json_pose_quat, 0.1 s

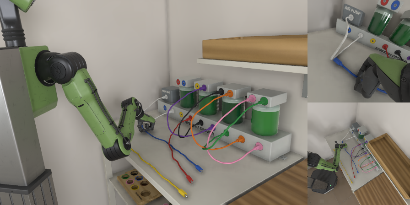R 493 -305 -1, 15 15 -98, 68 -73 -1, 0, tips 18 36 107, 19 51 109, 7 43 66, -10 40 58. Base. Camera -635 -637 508, 93 23 -28, 22 -97 -6
{"arm": {"position": [0.493, -0.305, -0.001], "rotation": [0.042, -0.926, -0.363, -0.097], "gripper": 0.000, "thumb": [0.018, 0.036, 0.107], "index": [0.019, 0.051, 0.109], "middle": [0.007, 0.043, 0.066], "ring": [-0.010, 0.040, 0.058]}, "base": [0.000, 0.000, 0.000]}

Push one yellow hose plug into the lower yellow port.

{"arm": {"position": [0.479, -0.289, 0.001], "rotation": [0.048, -0.920, -0.378, -0.095], "thumb": [0.018, 0.043, 0.103], "index": [0.020, 0.044, 0.104], "middle": [0.007, 0.043, 0.064], "ring": [-0.010, 0.041, 0.057]}}
